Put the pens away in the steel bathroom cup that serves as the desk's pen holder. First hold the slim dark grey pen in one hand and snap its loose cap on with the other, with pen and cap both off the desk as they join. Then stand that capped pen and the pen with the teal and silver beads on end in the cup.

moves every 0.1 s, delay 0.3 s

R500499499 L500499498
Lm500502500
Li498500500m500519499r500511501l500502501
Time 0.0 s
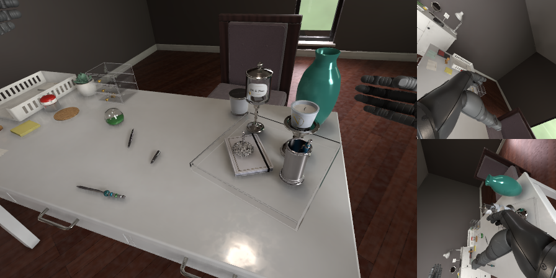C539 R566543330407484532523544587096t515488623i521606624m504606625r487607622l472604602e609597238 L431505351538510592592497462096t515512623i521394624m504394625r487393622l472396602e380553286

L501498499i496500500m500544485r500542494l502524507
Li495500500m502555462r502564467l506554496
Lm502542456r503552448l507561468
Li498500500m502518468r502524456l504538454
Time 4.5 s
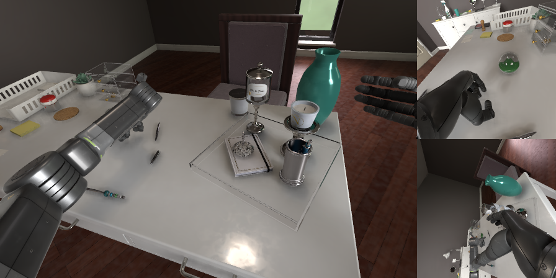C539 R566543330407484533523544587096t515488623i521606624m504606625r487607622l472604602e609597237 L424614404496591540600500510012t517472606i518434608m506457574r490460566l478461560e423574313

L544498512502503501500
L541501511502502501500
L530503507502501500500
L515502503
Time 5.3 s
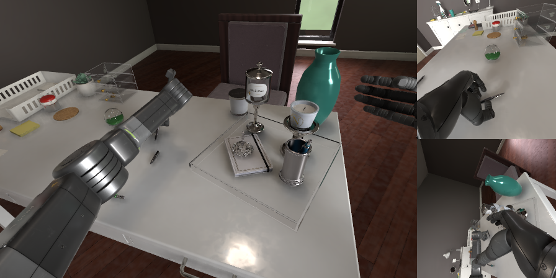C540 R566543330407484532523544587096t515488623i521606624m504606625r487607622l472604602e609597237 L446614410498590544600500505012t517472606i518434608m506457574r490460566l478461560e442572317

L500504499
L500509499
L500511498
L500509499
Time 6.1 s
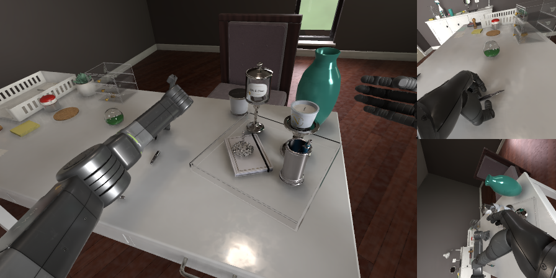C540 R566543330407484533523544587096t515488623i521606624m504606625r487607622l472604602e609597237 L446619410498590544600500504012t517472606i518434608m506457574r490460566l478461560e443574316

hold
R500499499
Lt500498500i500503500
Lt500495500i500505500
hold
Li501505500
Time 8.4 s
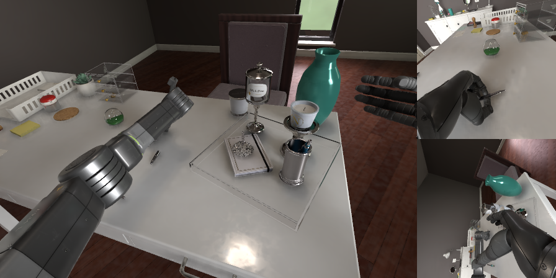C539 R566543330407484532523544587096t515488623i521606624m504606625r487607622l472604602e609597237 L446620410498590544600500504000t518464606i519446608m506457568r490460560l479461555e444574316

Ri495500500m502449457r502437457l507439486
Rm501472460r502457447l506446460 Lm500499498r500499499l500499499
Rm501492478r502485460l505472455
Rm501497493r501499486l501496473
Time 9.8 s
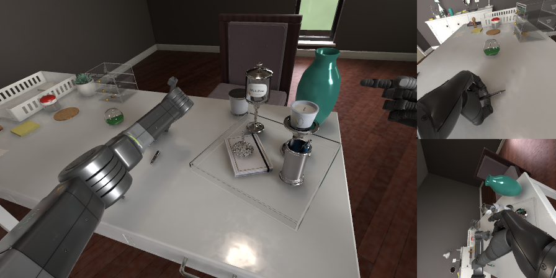C539 R566543330407484532523544587072t515488623i515605624m506543574r490540566l478539560e609597237 L446620410498590544600500504000t518465606i519446608m506455562r490458556l478458551e444574316

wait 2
R491504500498500502500t500501500i500496501 L500489497500500499500
R481509500495500504500t500506502i500488502 L502479494500501497500t502488494i502511493m500500502r500499501l501501501
R468516500492501506500t500511501i500483497 L506468487501503492500t503481488i504517487e468495499
R460520500490501508500t500514501i500486495 L511466478501506487500t502482489i503516488m500500501r500499500e458497495
R456523501489501509500t500512498i500489488 L515468469501507484500t502481488i504518486
R457521501490501509500t500509493i501489485 L519473465501508483500t503479486i505520484m500500499l500499499
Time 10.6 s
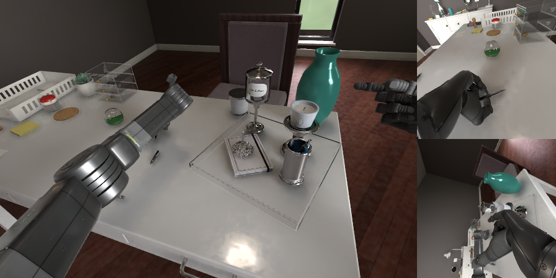C540 R559546330408482534521550584060t515493624i515593625m506543574r490540566l478539560e607599237 L448613408503590544600495502000t518464606i519446608m506455564r490458557l478459552e436573316

R458523502489501509500t500510487i501489489 L521478463501508483500t503478485i505521483
R458523502489501509500t500510484i501490494e474517509 L522479463501509482500
R458523501489501508500t501510488i501491499e471518509 L522480463501508482500
R457522501489501508500t501512494i501495500 L522481463501508482500
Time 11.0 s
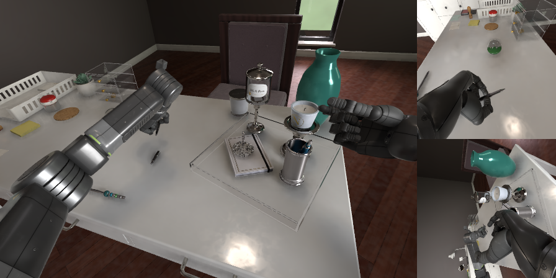C539 R543555331411476538515564576039t516507621i516578611m506543574r490540566l478539560e600606240 L455603396526586545597475493000t518464606i519446608m506455563r490457556l478458551e420576312

R457522501489502509500t501511498i500495500 L523481462501508482500
R458522501489502509500t500506499i500498499e475511505 L523482462501509483500e481506488
R458522501489501509500t500506498i501491496m501500498r500501498l501501498e483505506 L523482463501509483500
R459522501488501509500t500498500i500498500m500500501r500501500l501500500e490500507 L523482463500509482500
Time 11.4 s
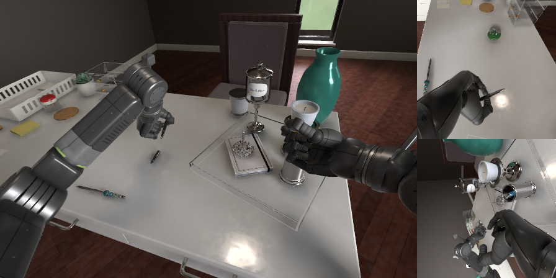C540 R523566333416471545506578562018t517523607i517569608m506543574r490540566l478539560e587613243 L466594379554573541584449480000t518464606i519446608m506455563r490457556l478458551e410580306

R458522501488501509500t501501500i500500501m500500501r500500501e493496509 L523482462500508482500
R457521501489501508500t501501500i500499501m500500501r500500501e494493512 L523482461501508482500
R457519502489501508500t501511497i502490496m500500497r500500498l500500498e490493514 L521484461501509482500
R458517502489501508500t500501500i500501500m500501500r499500500l500501500e478500513 L518487461501509482500
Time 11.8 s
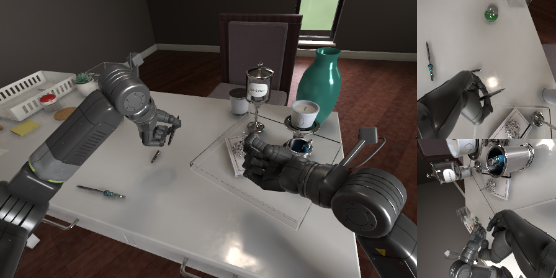C539 R505575334421468552496587548014t517525606i518565607m506543574r490540565l479539559e581614246 L476586363575557535566431470000t518464606i519446608m506455563r490457556l478458551e403582301

R465511502491501507500t500499501m500500501r500500501e473504510 L512491467501507485500
R474505502493500505500l500500501e476504506 L506496475501505489500
R487500501497500503500m500500501e486501504 L503497486
R497499500499500501500 L502498494t502482488i504518486m500500499r500499499
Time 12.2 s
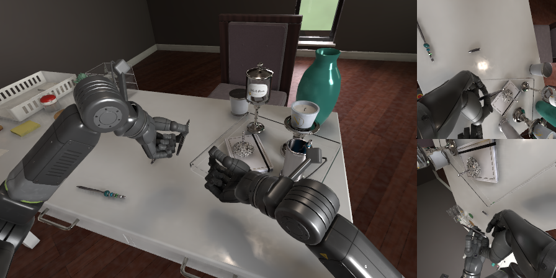C540 R488583336425467558487593535009t517530605i518563607m506544573r490540565l479539559e574614251 L484581348589537526545419463000t518464606i519446608m506455563r490457556l478458551e397587294

Lt501486491i503515489m500499498r500499498l500500499
Lt501490495i503511493
Li502511493r500500499
Lm500500501
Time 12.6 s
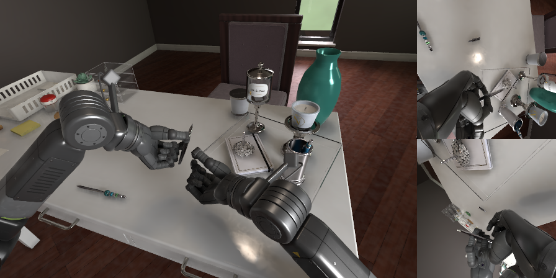C539 R485583336426467559484593532012t518528606i518566607m506543574r490540566l479539560e570614252 L485580344591532525540417461000t518464606i519446608m506455562r490457556l478458551e395587292

R500498498
R501497497
hold
hold
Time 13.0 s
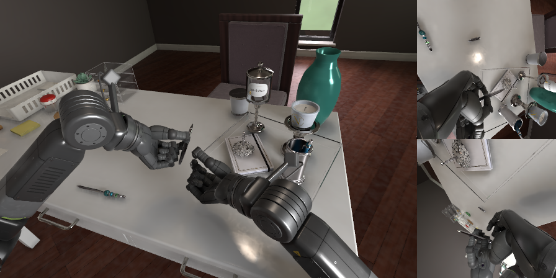C540 R485583336426467559484593532012t518528606i518566607m506544574r490540566l479539560e570614252 L485580344591532524540417461000t518464606i519446608m506454561r490457555l478458550e395587292

R500499499
hold
R499499500501499499500
R498498501503497498500
R496498502504495497500
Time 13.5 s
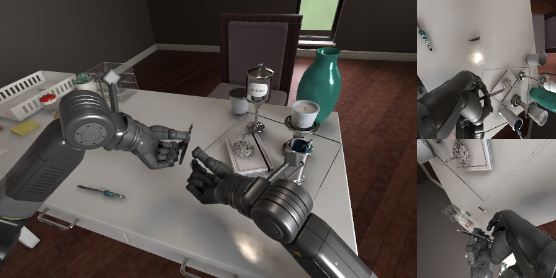C540 R485583336426467559484593532012t518528606i518566607m506544574r490540566l479539560e570614252 L485580344591532524540417461000t518464606i519446608m506454562r490457555l478458550e395587292

R494498503504494497500
R493497502504495498500
R491496501
R491496500
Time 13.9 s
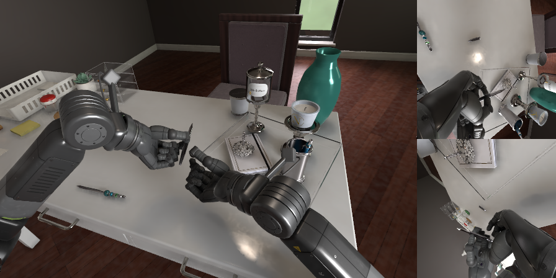C540 R483582337421467551486592536012t518528606i518566607m506544574r490540566l479539560e572611254 L485580344591532524540417461000t518464606i519446608m506454562r490457555l478458550e395587292

R492496501
R495497500
R498498499
hold
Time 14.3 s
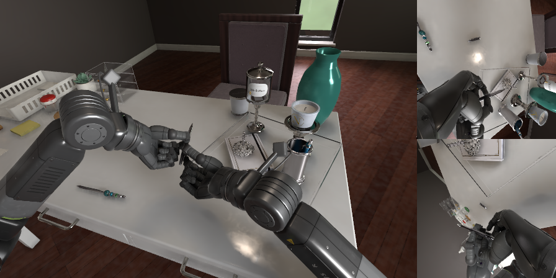C540 R479581338420467550486592537012t518528606i518566607m506544574r490540566l479539560e570610256 L485580344591532524540417461000t518464606i519446608m506454562r490457555l478458550e395587292

Rt500503500i500498500
Rt500505500i500495500
hold
Ri501495500
Ri501495500
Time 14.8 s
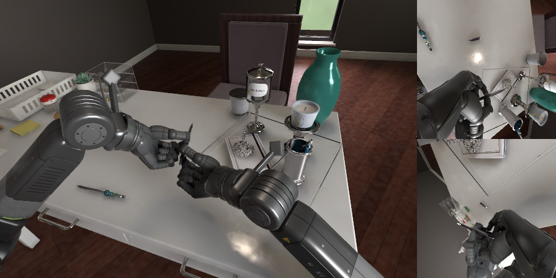C540 R479581338420467550485592537009t518530606i518564608m506544574r490540566l479539560e569610256 L485580344591532524540417461000t518464606i519446608m506454562r490457555l478458550e395587292

Rt500501500i501495500
Rt500502500i500495500
Rt500503500i500495500
Rt500504500i500495500
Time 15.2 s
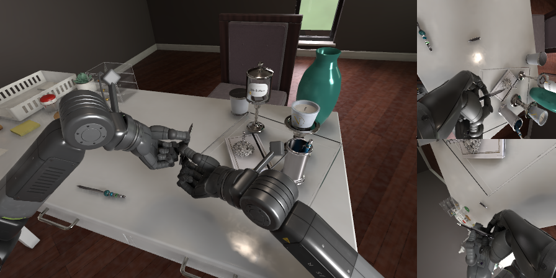C540 R479581338420467550485592537003t518533606i519558608m506544574r490540566l479539560e569610256 L485580344591532524540417461000t518464606i519446608m506454562r490457555l478458550e395587292

Rt500500499i500499499
Rt501502498i501498498m500500499r500500499l500500499
Rt501505496i501495496m500500497r500500497l501500497
hold
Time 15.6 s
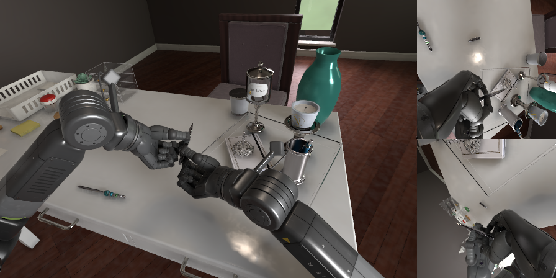C540 R479581338420467550486592537000t517535607i519555609m506543574r490540566l479539560e569610256 L485580344591532524540417461000t518464606i519446608m506454562r490457555l478458550e395587292

Rt500506498i501494497m500500497r500500497
Rm500500497r500500497l501500497
Rm500500497
Rm500500497r500500497
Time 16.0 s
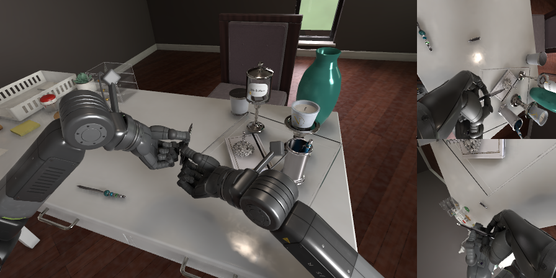C540 R479581338420467550486592537000t518535605i519554607m506544571r490540563l479539557e569610256 L485580344591532524540417461000t518464606i519446608m506454562r490457555l478458550e395587292

Rm500500497r500500497l500500498 Lt501493496i501508494r500500501l500500501
Lt500497499i500503498r500500501l500500501
Rm500500497r500501497l500501498 Lt500501500i500499500r500500499l500500499
Lr500500499l500500499
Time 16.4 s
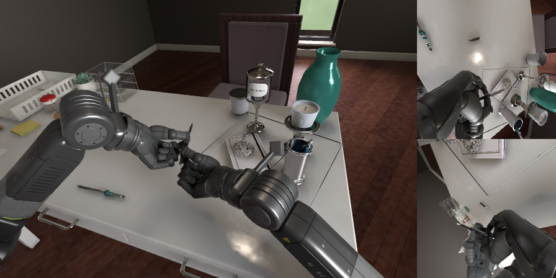C540 R479581338420467550485592537000t518535606i519554607m506544567r491540559l479539554e569610256 L485580344591532524540417461000t518464606i519446608m506454562r490457555l478458550e395587292

Lt500502500i500498500
Rm500501498r499501499l500501499 Lt500503500i500497500
Lt500506500i500493500m500501502r500501502l501500501
Lt500507500i499491500m500501505r500502506l501503503
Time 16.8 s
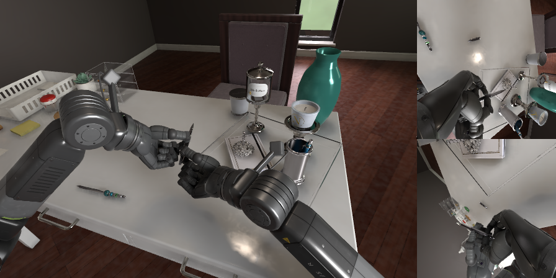C540 R479581338420467550485592537000t518535606i519554607m506544565r491541557l479540552e569610256 L485580344591532524540417461002t518466606i519444608m506454562r490457555l477458550e395587292

Rr500502499l500501499 Lt500504500m500501506r500502505l501502504
Lt500501500m500500506r500501507l501502506
L499498499t499501500i499497499m500500506r500501505l501501504
L491497501500500501500m500501505r500501504
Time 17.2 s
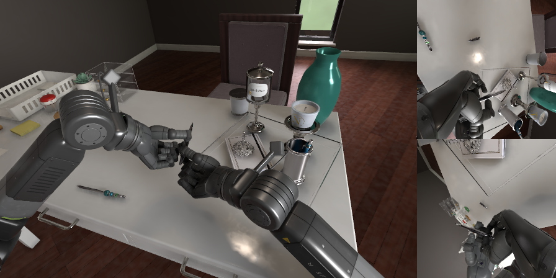C540 R479581338420467550485592537000t517536606i519554607m506545563r490542556l478542551e569610256 L485580344591532524540417461012t518472606i518435608m506455567r490459560l478460553e395587292

L483495504500499504500m500501504r500500502l500500502
L476498510501498510500r500500502l500500502
L474503515502497515500
L477509517503497518500l500500502
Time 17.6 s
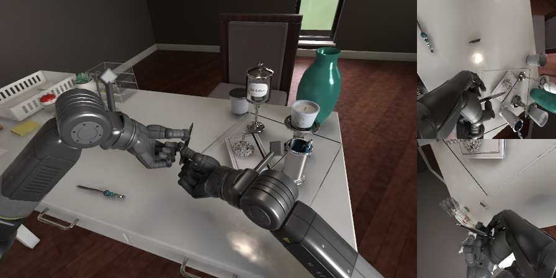C540 R479581338420467550486592537000t517536606i519554607m506545563r490543556l478542551e569610256 L480579346590536525544419462014t517473606i517433607m506456573r490460564l479461557e393586291

L480512518503497519500
L482514519503496520500
L483515519503496520500
L484517519503496520500
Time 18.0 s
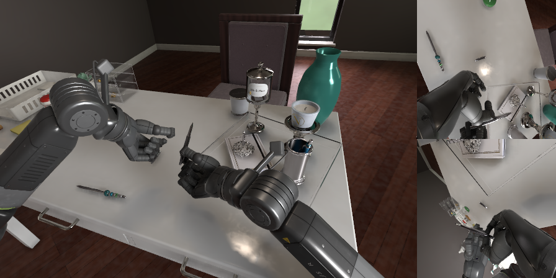C540 R479581338420467550485592537000t517536606i519554607m506545563r490543556l478542551e569610256 L470584353579554530562432461014t517473606i517432607m506456574r490460566l478461559e393581293

L485517519502496519500
L486518518502496519500
L486519518503496519500
L486520518503496520500
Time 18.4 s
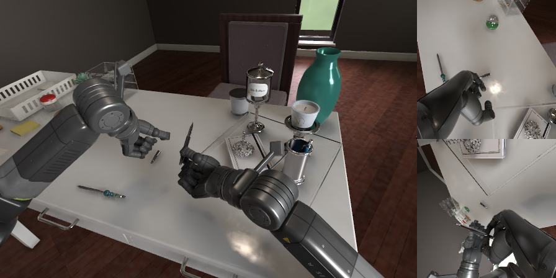C540 R479581338420467550486592537000t517536606i519554607m506545563r490543556l478542551e569610256 L463592362559573536580453463014t517473606i517432607m506456574r490460566l478461559e397580297

L487522517503496520500
L489525515503496519500
L491527513503497518500
L493525509502498514500
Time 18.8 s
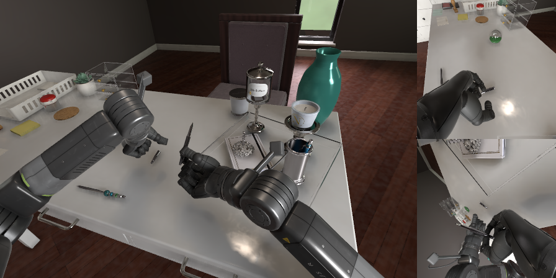C540 R479581338420467550486592537000t517536606i519554607m506545563r490543556l478542551e569610256 L455603371531585542593482467014t517473606i517432607m506456574r490460566l478461559e401581300

L494520506502498509500e505504501
L497511503
hold
hold
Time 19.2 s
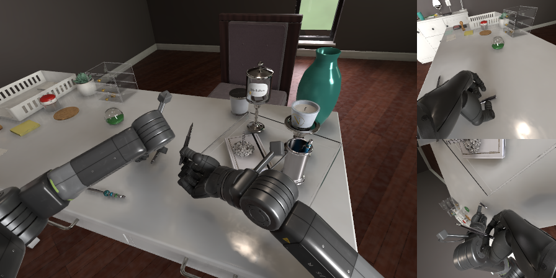C540 R479581338420467550485592537000t517536606i519554607m506545563r490543556l478542551e569610256 L451613375514588545595500469014t517473606i517432607m506456574r490460566l478461559e405584301

hold
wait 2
L501505499500502500500
L501510499500503500500
L501512499
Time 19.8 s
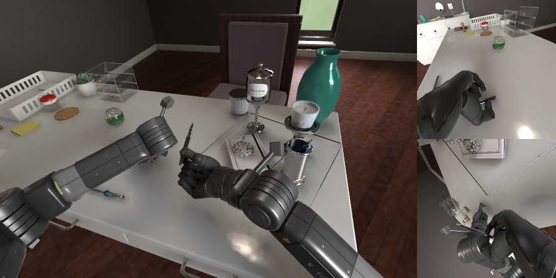C539 R479581338420467550485592537000t517536606i519554607m506545563r490543556l478542551e569610256 L451614375515588545595500469014t517473606i517432607m506456574r490460566l478461559e405584301

L500510499
L501508499
L501505498
L501502498
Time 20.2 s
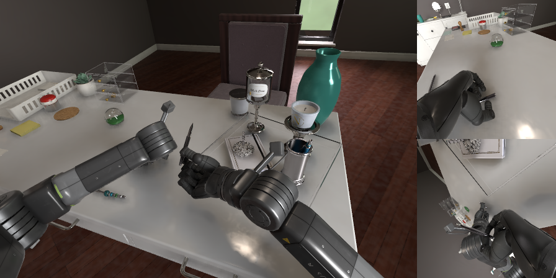C539 R479581338420467550486592537000t517536606i519554607m506545563r490543556l478542551e569610256 L451618375516588544594500467014t517473606i517432607m506456574r490460566l478461559e405586300

L500501499
hold
Li500501501
Lt500498501i500502501
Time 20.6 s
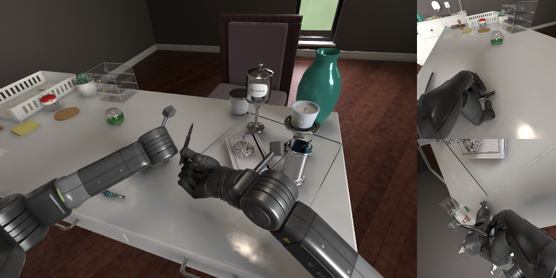C539 R479581338420467550485592537000t517536606i519554607m506545563r490543556l478542551e569610256 L451620375516588545594500467014t517473606i517433607m506456574r490460566l478461559e404587300

Lt500495501i500504501
Li500505500
Li501505500
Li501505500
Lt499499500i500505500
Lt499498500i500505500
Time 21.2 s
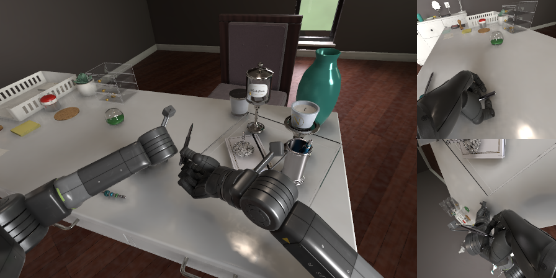C539 R479581338420467550485592537000t517536606i519554607m506545563r490543556l478542551e569610256 L451620376516588545594500467008t518469607i518437608m506456574r490460566l478461559e404587300

Lt499497500i500505500
Lt500496500i501505500
Lt499498500i500502500
Lt500499499i500502499
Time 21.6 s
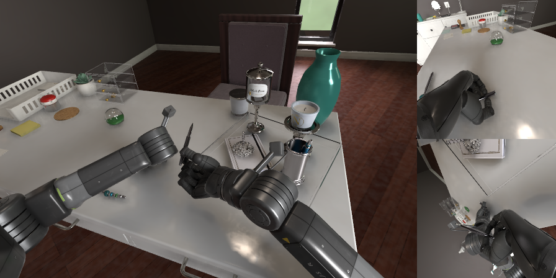C539 R479581338420467550485592537000t517536606i519554607m506545563r490543556l478542551e569610256 L451620376516588545594500467003t518467606i518442608m506456574r490460566l478461559e404586300

Lt500497498i501504497m500500497r500500498l501500498
Rt502506497 Lt500495497i501505496r500500497
Li501505497m500500497l501499497
Lt500494498i501507497m500500497r500500497
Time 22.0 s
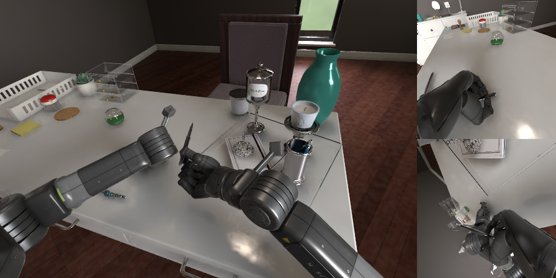C539 R479581338420467550485592537000t517536606i519554607m506545563r490543556l478542551e569610256 L451620376516588545594500467001t518466606i519444608m506456574r490460566l478461559e404586300

Lm500500497r500500497l501500498
Lm500500497l500500498
R500499499500500499500 L501500498m500500497r500500497l500500498
R502500499500498497500 L501497498
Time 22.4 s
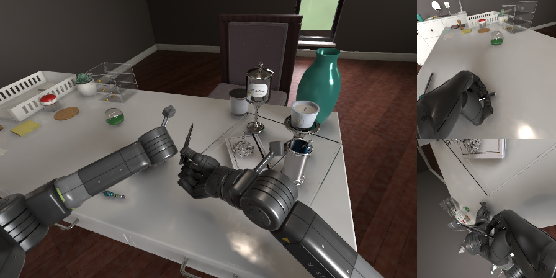C539 R479581338420467550485592537000t518536606i519554607m506545563r490543556l478542551e569610256 L451620376516588545594500467000t518465606i519444608m506456570r490460562l479460556e404586300

R503501498501496495500 L501493498500501500500m500500497r500499497l500499498
R506502497502494491500 L501486498501504501500t500496498i501506496m500500497l500499498
R506502496502492488500 L500480497503508501500t500498499i501504497m500499498
R507503496502491487500 L500480495504513502500i501503498m500499500r499498499
